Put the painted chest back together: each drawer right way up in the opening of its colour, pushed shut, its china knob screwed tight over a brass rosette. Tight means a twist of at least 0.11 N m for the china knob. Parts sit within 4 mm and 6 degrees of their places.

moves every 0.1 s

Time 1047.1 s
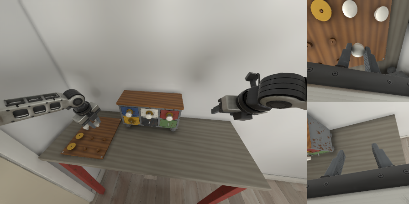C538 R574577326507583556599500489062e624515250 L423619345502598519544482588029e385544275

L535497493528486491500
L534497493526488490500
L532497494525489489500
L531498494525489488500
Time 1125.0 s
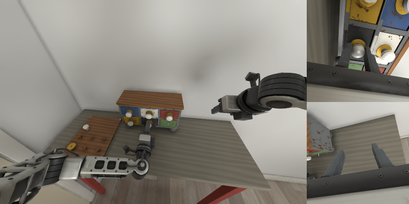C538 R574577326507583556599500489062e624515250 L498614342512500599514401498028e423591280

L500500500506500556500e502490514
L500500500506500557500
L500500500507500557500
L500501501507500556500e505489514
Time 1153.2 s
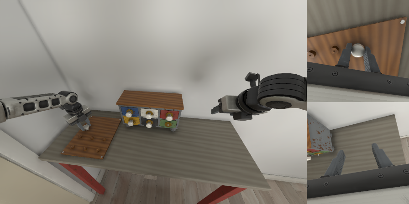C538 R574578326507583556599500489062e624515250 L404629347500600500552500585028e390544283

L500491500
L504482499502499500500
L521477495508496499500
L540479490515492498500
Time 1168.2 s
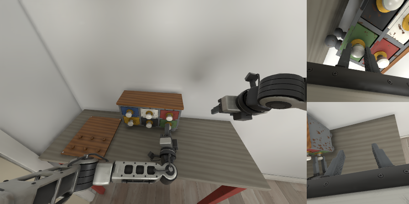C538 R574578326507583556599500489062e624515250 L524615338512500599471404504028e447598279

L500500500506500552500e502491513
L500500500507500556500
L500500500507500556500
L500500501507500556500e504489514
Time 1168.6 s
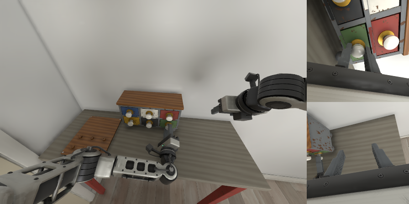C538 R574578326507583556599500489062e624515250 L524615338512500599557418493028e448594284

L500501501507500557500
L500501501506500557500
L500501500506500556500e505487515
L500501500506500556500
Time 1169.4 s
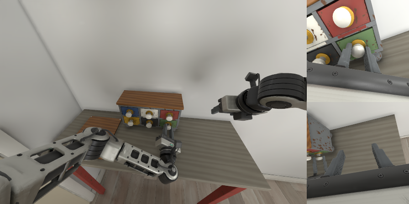C538 R574578326507582556599500489062e624515250 L524614339512500599575566491028e454583296

L499501501506500556500
L500501500506500556500
L500501500506500556500e515481511
L500501501506500556500
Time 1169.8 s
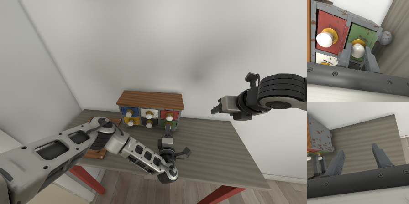C538 R574578326507583556599500489062e624515250 L524615338512500599512599499028e459575300

L500501501506500554500
L500501500505500549500e518480507
L501501500504500542500e531470507
L500500500502500525500e526475505
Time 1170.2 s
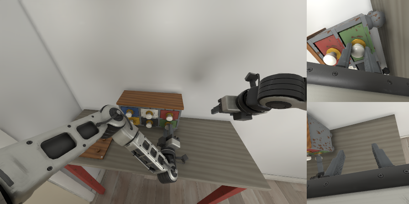C538 R574578326507583556599500489062e624515250 L524615339512500599439579508028e469565304

hold
hold
L500500501500500499510
L500500501500500500508
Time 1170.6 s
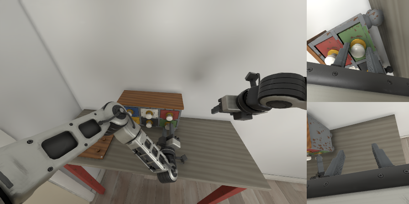C538 R574577326507583556599500489062e624515250 L524614339512499599437577508037e471562304

hold
L500500500498500485500
L501500500495500463500
L501500499493500448500
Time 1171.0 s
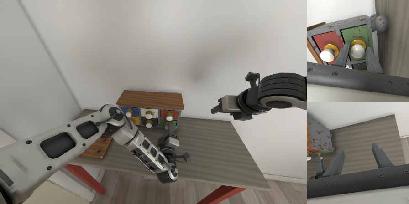C538 R574577326507583556599500489062e624515250 L524614339512500599467594504036e468565304

L500500499493500444500e474527492
L500500500493500444500e469534487
L499500501494500444500
L499500500494500444500
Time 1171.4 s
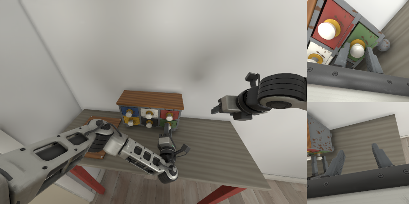C538 R574577326507583556599500489062e624515250 L524614339512500599548587494036e457577299

L500500500494500444500
L501500500493500444500
L500500500493500444500
L500500499494500444500e492514488
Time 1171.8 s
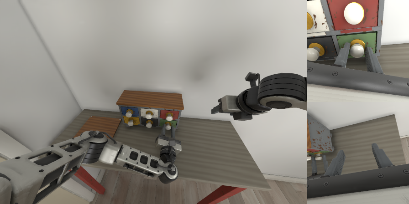C538 R574577326507583556599500489062e624515250 L524614339512500599594532489036e452585294

L500500500494500444500
L500500500493500444500
L500500500493500444500
L500500500494500444500e495511487
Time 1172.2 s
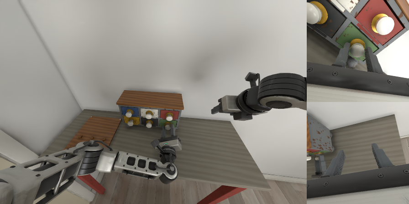C538 R574577326507583556599500489062e624515250 L524614339512500599587451490036e449591288

L500500500494500444500
L500500500493500444500
L500501499493500444500e497510488
L500500499494500443500
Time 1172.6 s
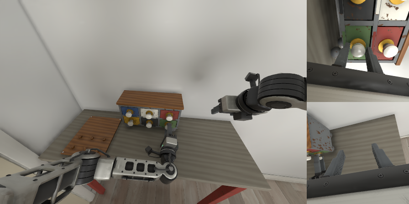C538 R574577326507583556599500489062e624515250 L524614339512500599512401499036e448595282

L500500500493500444487
L500500500495500458500
L500500500498500480500
hold
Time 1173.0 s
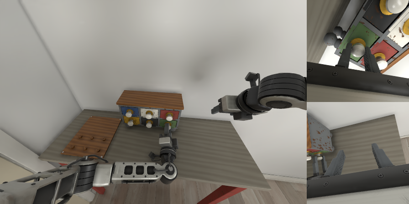C538 R574577326507583556599500489062e624515250 L524614339512500599463407504028e447598278

hold
L500500500501500515500e500495506
L500500500504500538500
L500500500506500552500
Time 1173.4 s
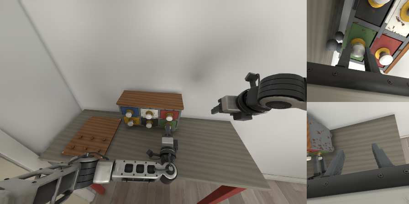C538 R574578326507583556599500489062e624515250 L524615339512500599499400501028e447597280

L500500500507500556500e503490515
L500500500507500556500
L500500501507500556500
L500500500507501556500e504488514
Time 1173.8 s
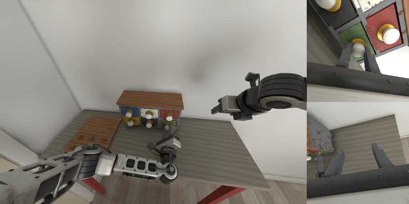C538 R574577326507583556599500489062e624515250 L524615339512500599573432492028e448593285

L500499500507501556500
L501499500507500556500
L501500501507500556500e508486514
L500500501507500557500
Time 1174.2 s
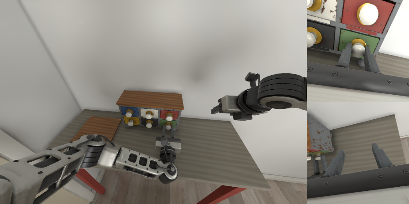C538 R574578326507583556599500489062e624515250 L524615339512500599599509488028e451587292

L500500500507500557500
L500500500507500556500
L500500500506500556500e511482513
L500500500506500556500
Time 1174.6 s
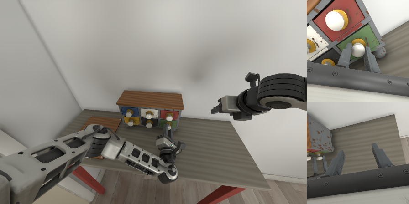C538 R574578326507583556599500489062e624515250 L524615339512500599559580493028e455581297

L501500501506500556500
L500500500507500556500
L500500500506501556500
L500500500506500554500
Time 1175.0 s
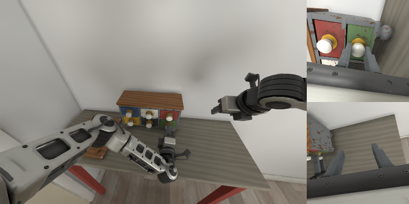C538 R574578326507583556599500489062e624515250 L524615339512500599481598503028e460573301

L501501500505500549500e520479508
L501501500504500542500e532468508
L500501500502500525500e526474505
hold
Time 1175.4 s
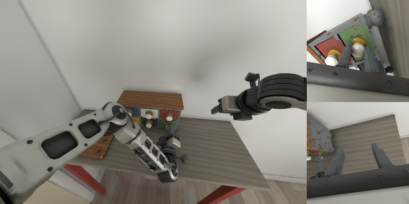C538 R574578326507583556599500489062e624515250 L524614339512500599437577508028e471563304

hold
L500501500499500500510
L500501500499500500508
L500500500500500499500
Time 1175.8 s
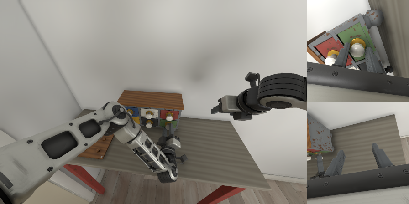C538 R574577326507583556599500489062e624515250 L524614339512500599436577508036e471562304

L500500501498500484500
L500500500495500463500
L500500500494500449500
L501500500493500444500e474528492
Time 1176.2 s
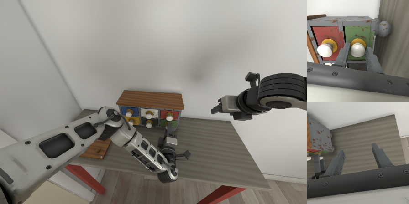C538 R574577326507583556599500489062e624515250 L524614339512500599487599501036e466567303

L500500500493500443500e469535487
L499500500494500444500
L499500500494500444500
L500500500494500444500
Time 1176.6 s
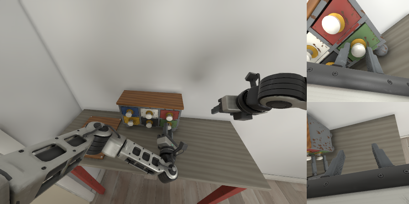C538 R574577326507583556599500489062e624515250 L524614339512500599565575492036e456579298

L500500500494500444500
L500500500493500444500
L500500500493500444500e492513488
L500500500494500444500
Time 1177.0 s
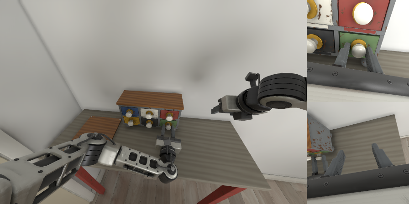C538 R574578326507583556599500489062e624515250 L524615339512500599599501488036e451586293

L500500500494500444500
L500501499493500444500
L500500499493500444500e495511488
L500500500494500444500
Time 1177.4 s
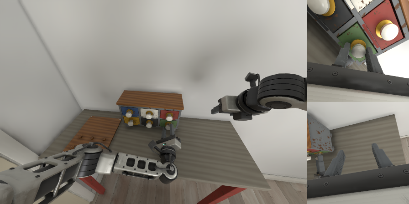C538 R574578326507583556599500489062e624515250 L524615339512500599567427492036e449592287

L501500500494500444500
L500500500493500444500e497510487
L500499500493500443500
L500500500493500444487
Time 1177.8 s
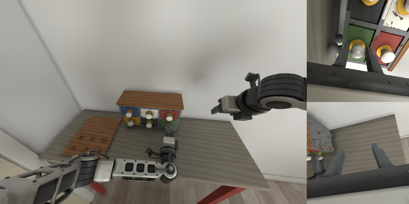C538 R574578326507583556599500489062e624515250 L524615339512500599490400501036e447596281

L500501499495500458500
L500500500498500480500e499501498
L500500500
hold
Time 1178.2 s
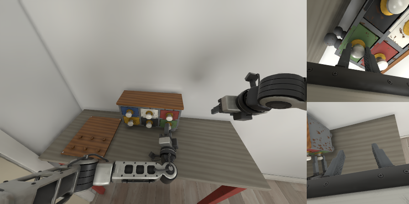C538 R574578326507583556599500489062e624515250 L524615339512500599463407504028e447598278

L500500500502500515500
L500500500505500538500
L500500500506500552500e501491513
L500500500507500556500
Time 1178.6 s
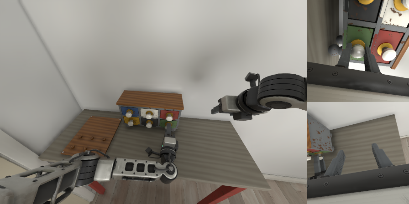C538 R574578326507583556599500489062e624515250 L524615339512500599519402498028e448596281

L500500500507500556500
L500501500507500556500e503489514
L500501500506500556500
L500501501506500557500
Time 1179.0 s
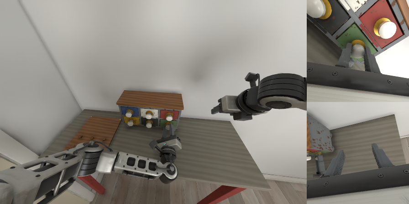C538 R574578326507583556599500489062e624515250 L524614339512500599585448490028e449591287

L500501501506500557500e505486514
L500501500506500556500
L500502500507500556500
L500502500507500556500e508485514
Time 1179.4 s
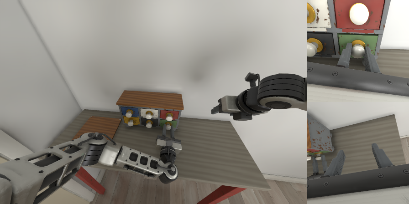C538 R574578326507583556599500489062e624515250 L524614339512499599595529489028e452586293

L499501501506500557500
L499501501506500557500
L499501501506500556500
L500501500506500556500
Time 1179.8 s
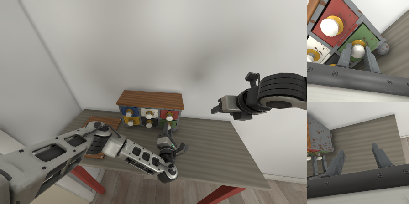C538 R574577326507583556599500489062e624515250 L524614339512500599541591495028e456579298

L500501500506500556500e516481510
L500501500507500556500
L500501500506500553500
L501500500505500549500e518481507
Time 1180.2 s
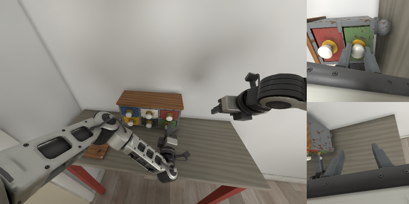C538 R574578326507583556599500489062e624515250 L524615339512500599472596504028e462571302

L501501500504500542500e531470507
L500500500502500525500e526474505
hold
hold
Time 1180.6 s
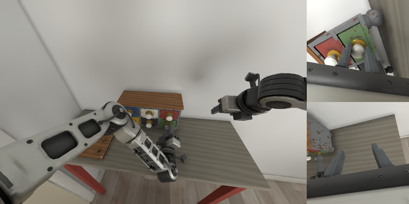C538 R574578326507583556599500489062e624515250 L524615339512500599437577508028e471562304

L500500500500500500510
L500500500500500500508
hold
L500500500498500485500
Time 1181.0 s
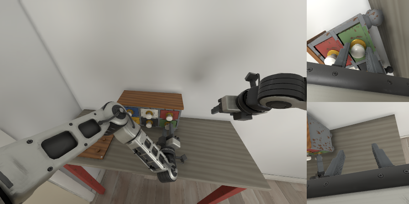C538 R574578326507583556599500489062e624515250 L524615339513500599438578508036e471562304

L501500500495500463500
L501500500494500448500
L500500500493500444500e474526493
L500500500493500444500e469534487
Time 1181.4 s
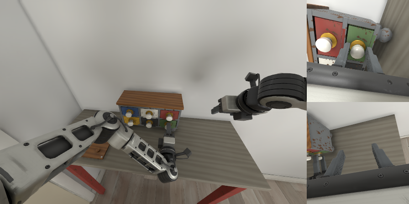C538 R574578326507583556599500489062e624515250 L524615339512500599498600500036e463570302

L499500500493500444500
L499500501494500444500
L500500500494500444500
L500500500494500444500
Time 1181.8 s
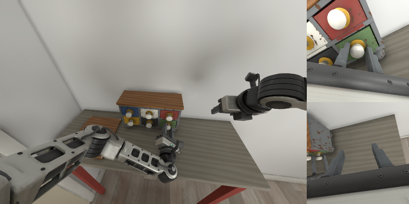C538 R574578326507583556599500489062e624515250 L524615339512500599579560490036e454581297

L500500500493500444500
L500500500493500444500e492514488
L500500499493500444500
L501500499494500444500
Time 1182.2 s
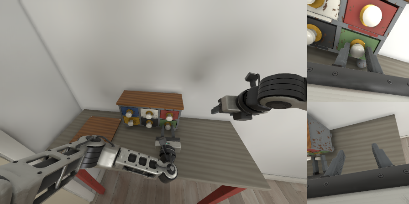C538 R574578326507583556599500489062e624515250 L524615339512500599597481488036e450588291

L500500500494500444500e495512487
L500500500493500444500
L500500500493500444500
L500500500493500444500e497511487
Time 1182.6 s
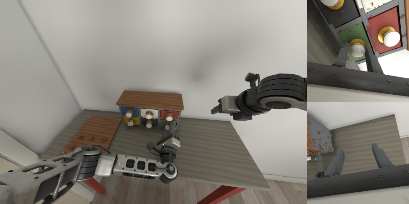C538 R574578326507583556599500489062e624515250 L524615339512500599559420493036e448593285

L500500500493500444500
L500500500493500443500
L500500500494500444487e499509488
L500500500495500458500
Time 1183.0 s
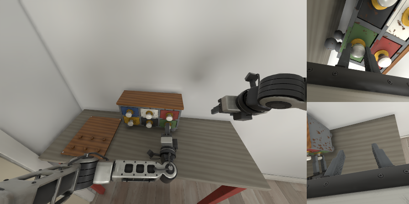C538 R574578326507583556599500489062e624515250 L524614339512500599473404503029e447597279

L500501500497500481500
hold
L500501499500500500500
L500501499502500514500
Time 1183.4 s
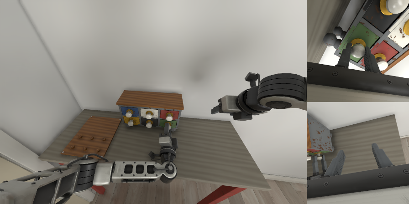C538 R574578326507583556599500489062e624515250 L524614339512500599464407504029e447598278

L500501500504500537500
L500500500506500552500e502490514
L500500500507500556500
L500500500507500556500
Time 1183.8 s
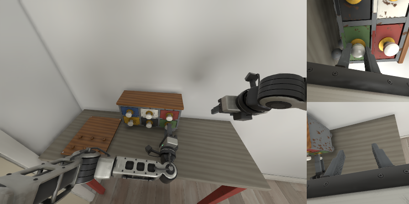C538 R574578326507583556599500489062e624515250 L524615339512500599539408495029e448595283

L500500500507500556500e504489514
L500500500507500557500
L501500501507500557500
L501500501507500556500e506487514
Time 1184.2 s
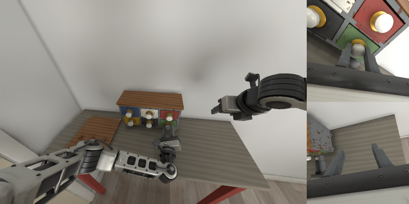C538 R574578326507583556599500489062e624515250 L524615339512500599594468489029e449590288

L500499500506500556500
L500499500506500556500
L500500500507500556500e509484514
L500500500507500556500
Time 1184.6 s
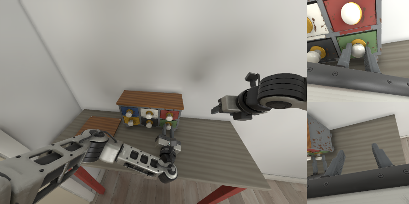C538 R574578326507583556599500489062e624515250 L524615339512500599587549490029e453584294

L500500501507500556500
L501500501507500556500
L501500500506500557500
L500500500506500557500e514480511
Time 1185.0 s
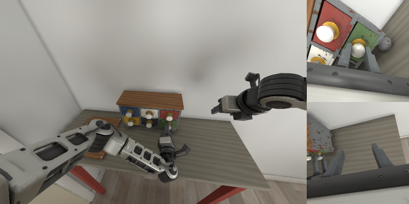C538 R574578326507583556599500489062e624515250 L524614339512500599521598498029e457577299

L500500500506501556500
L500500500506500553500
L500501500506500549500e518481507
L501501500504500542500e530470507
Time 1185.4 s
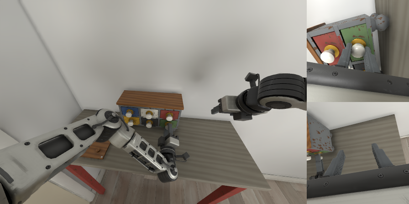C538 R574578326507583556599500489062e624515250 L524614339512499599448585507029e465569303

L500501500502500524500e526475504
L500501500501500508500
L499501500500500501500
hold
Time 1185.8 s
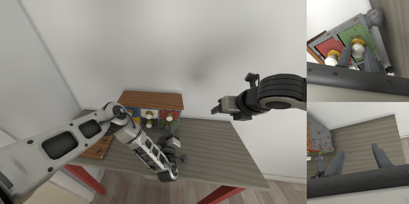C538 R574578326507583556599500489062e624515250 L524615339512499599437577508029e471562304

L500501501499500500510
L500501500499500500508
hold
L500499500500500499500
